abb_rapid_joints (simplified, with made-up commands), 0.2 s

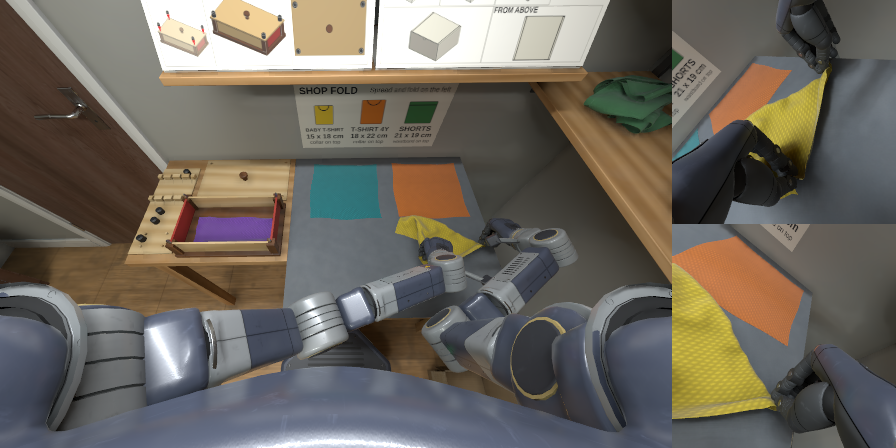R joints 26 16 29 79 22 -69 -53, 431 -467 32, 0 0 -100, 100 -9 0, 0, tips 15 45 121, 21 50 126, 4 48 126, -12 47 122, -28 49 109. L joints -67 43 -2 34 -33 -53 61, 373 -302 15, 3 -1 -100, -92 38 -3, 0, tips 15 -39 125, 23 -49 125, 8 -49 126, -12 -47 122, -28 -49 109. Torso joints 660. Base. Head 0 60. Camera 99 -2 724, 50 0 -87, 0 -100 0
T_ROB_R: MoveAbsJ [25.5,15.5,28.8,79.1,21.5,-69.1,-53.3], v10, fine, tool0;
T_ROB_R: g_MoveTo 0.0;
T_ROB_R: Set_thumb [15.2,45.4,120.9];
T_ROB_R: Set_index [21.4,49.9,125.5];
T_ROB_R: Set_middle [3.8,47.8,125.8];
T_ROB_R: Set_ring [-12.2,47.1,122.0];
T_ROB_R: Set_little [-28.1,48.8,109.4];
T_ROB_L: MoveAbsJ [-66.8,43.4,-2.4,33.5,-32.6,-52.8,61.1], v10, fine, tool0;
T_ROB_L: g_MoveTo 0.0;
T_ROB_L: Set_thumb [14.9,-38.6,124.8];
T_ROB_L: Set_index [22.6,-48.7,125.2];
T_ROB_L: Set_middle [8.4,-49.2,125.7];
T_ROB_L: Set_ring [-12.3,-46.7,121.9];
T_ROB_L: Set_little [-28.0,-49.0,109.2];
Set_torso [659.7];
Set_base [0.0,0.0,0.0];
Set_head [0.1,60.1];

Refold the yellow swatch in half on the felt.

T_ROB_R: Set_thumb [19.8,69.9,106.7];
T_ROB_R: Set_index [19.0,28.5,114.7];
T_ROB_R: Set_middle [4.8,37.4,120.0];
T_ROB_R: Set_ring [-12.2,47.7,121.9];
T_ROB_R: Set_little [-28.0,48.8,109.4];
T_ROB_L: MoveAbsJ [-66.8,43.3,-2.4,33.2,-32.7,-52.6,61.3], v20, fine, tool0;
T_ROB_L: Set_thumb [19.6,-76.7,104.6];
T_ROB_L: Set_index [17.7,-27.6,114.5];
T_ROB_L: Set_middle [4.6,-37.8,119.3];
T_ROB_L: Set_ring [-12.3,-47.4,121.9];
T_ROB_L: Set_little [-27.9,-49.7,109.2];
Set_base [-0.1,0.1,0.0];
